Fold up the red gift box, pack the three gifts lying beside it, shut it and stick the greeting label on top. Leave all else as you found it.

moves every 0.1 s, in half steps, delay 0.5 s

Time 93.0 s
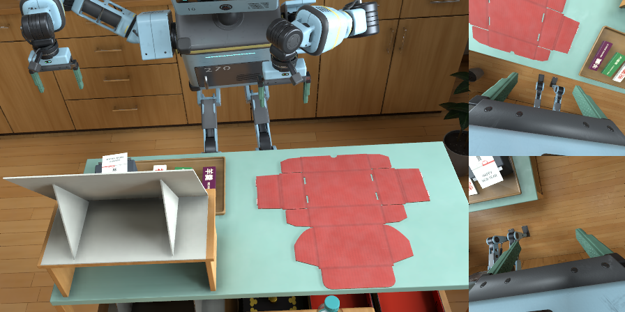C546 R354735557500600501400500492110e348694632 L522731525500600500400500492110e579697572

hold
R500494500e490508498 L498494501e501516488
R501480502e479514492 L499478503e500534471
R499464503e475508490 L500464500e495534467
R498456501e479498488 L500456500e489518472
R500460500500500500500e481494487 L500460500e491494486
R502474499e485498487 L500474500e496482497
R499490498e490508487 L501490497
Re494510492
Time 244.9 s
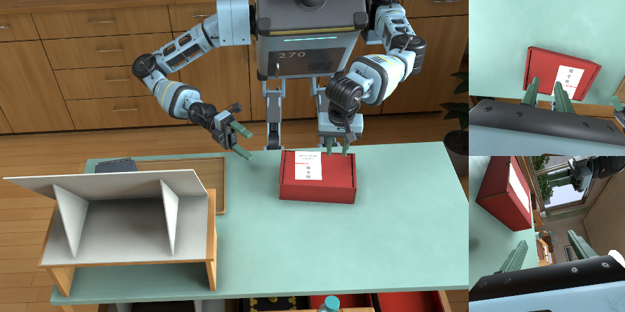C546 R498762515570500428500400500080e410762612 L554755495500600500401500512030e609713550

L494532501
L498520501
L500512500
L502508499
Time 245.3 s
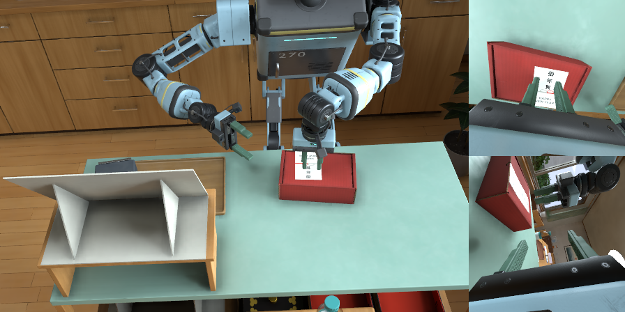C546 R498762515570500428500400500080e410762612 L540771497500600500401500512030e594721550

L503504496
L503504492
L506504489
L507504488
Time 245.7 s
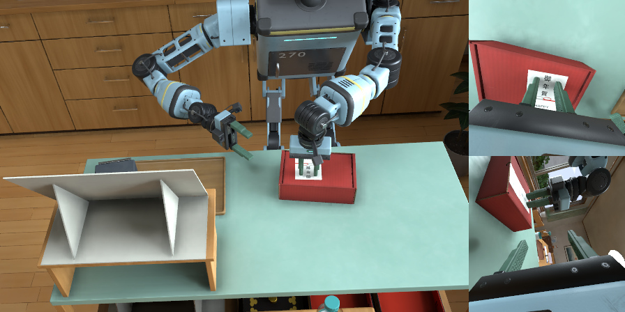C546 R498762515570500428500400500080e410762612 L539776497500600500401500512030e594724550

L509504487
L506504489
hold
L501504497
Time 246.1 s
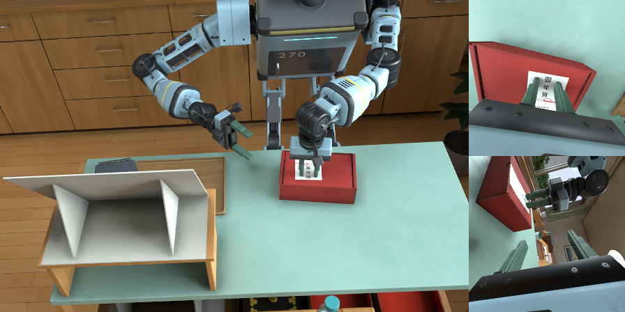C546 R498762515570500428500400500080e410762612 L539776496500600500401500512030e594724550

hold
hold
L501506497
L501510497
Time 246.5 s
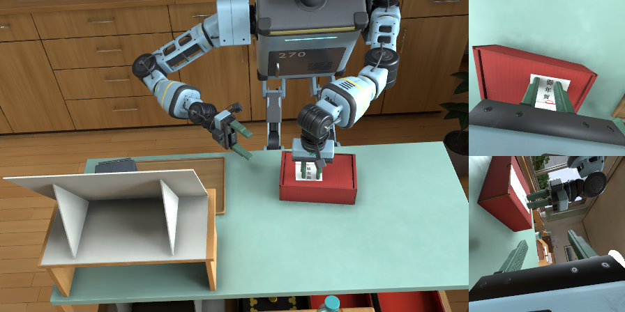C546 R498762515570500428500400500080e410762612 L540776494500600500401500512030e592724551

hold
L500508500
L495494509
L489480523
L494476543
L503488558e558486493
L505510544500500500500
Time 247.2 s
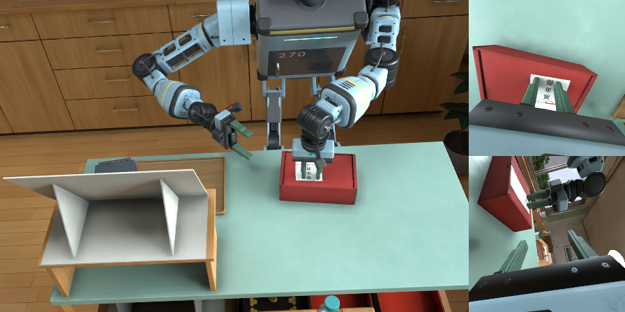C546 R498762515570500428500400500080e410762612 L540776494500600500401500512030e592724550

L503524521
L500526504
L500518500
L500510500
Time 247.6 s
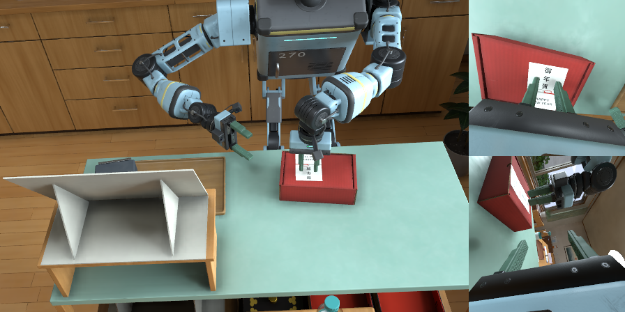C546 R498762515570500428500400500080e410762612 L539773502500600500401500512030e600722549

L500508500
L498492505
L497478512
L501476535
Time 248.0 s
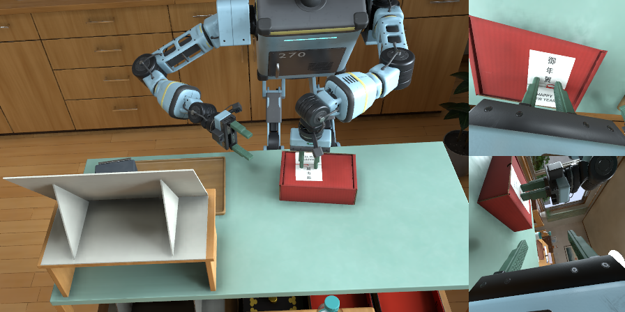C546 R498762515570500428500400500080e410762612 L540777505500600500401500512030e603723549

L505488553
L506508541
L504524518
L500526504
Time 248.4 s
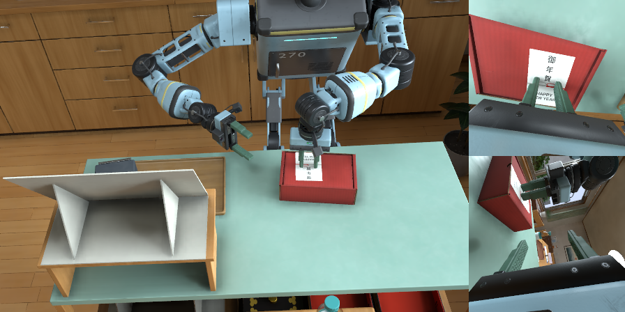C546 R498763515570500428500400500080e410762612 L539775506500600500401500512030e603723549

L500518500
hold
hold
hold
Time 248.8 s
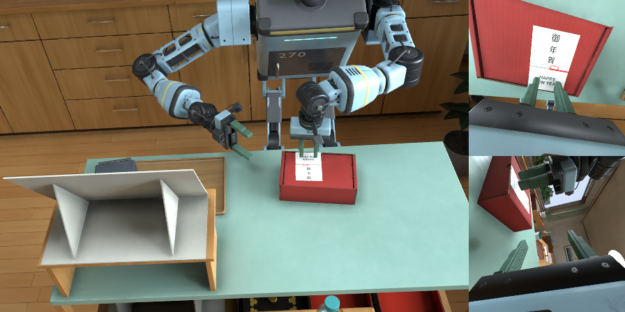C546 R498762515570500428500400500080e410762612 L540776514500600500401500512030e609723549

L500490500
L502466499500500500540e501474502
L512434492500500500540
L528420485500500500540
L547424473500500500531
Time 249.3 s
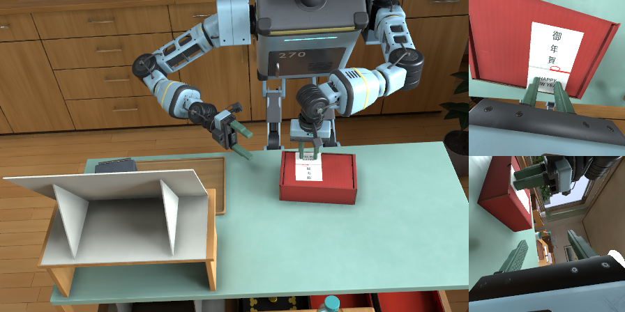C546 R498762515570500428500400500080e410762612 L540777514499600500401499512030e609724549

L563438464
L572448460
L575458458
L578464455e532478507
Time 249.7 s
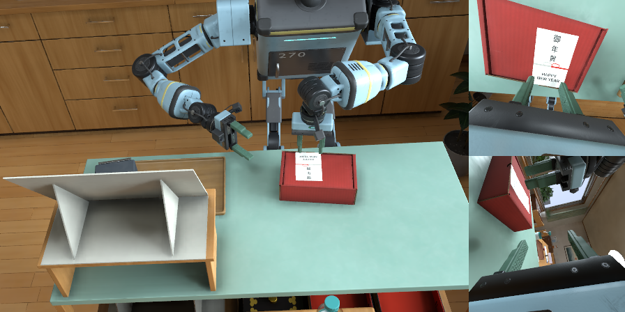C546 R498762515570500428500400500080e410762612 L542767513500600500401500512057e609719549

L578470455
L572476460
L563482464
L549486473
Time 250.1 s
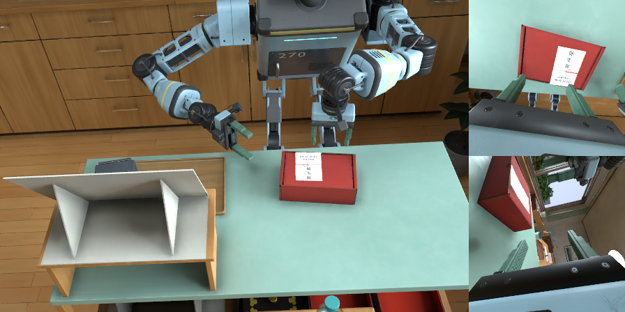C546 R498762515570500428500400500080e410762612 L556754505500600500401500512080e616713550

L534492482
L515496491
hold
L500500500
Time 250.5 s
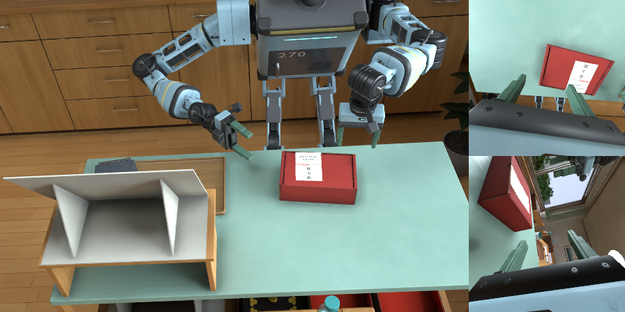C546 R498762515570500428500400500080e410762612 L574747495500600500401500512080e623710552

hold
hold
hold
hold
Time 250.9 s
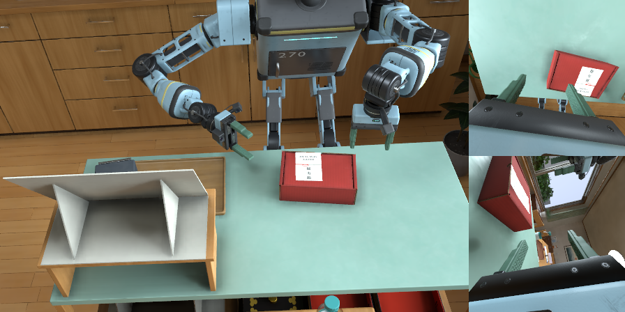C546 R498762515570500428500400500080e410762612 L578746493500600500401500512080e624709552

hold
hold
hold
hold
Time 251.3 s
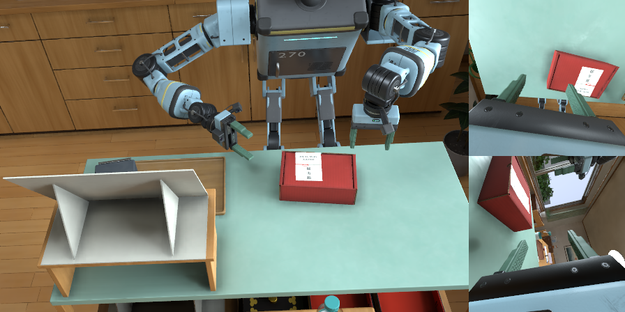C546 R498762515570500428500400500080e410762612 L578746493500600500401500512080e624709552

hold
hold
hold
hold
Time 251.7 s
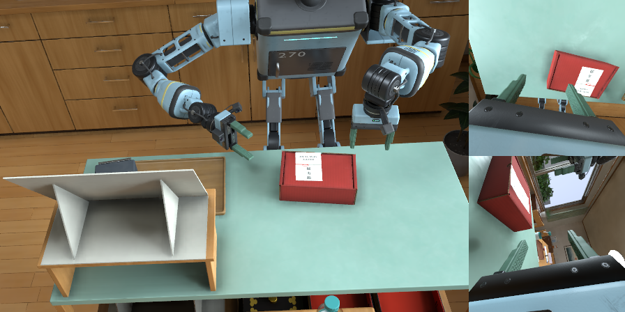C546 R498762515570500428500400500080e410762612 L578746493500600500401500512080e624709552

done
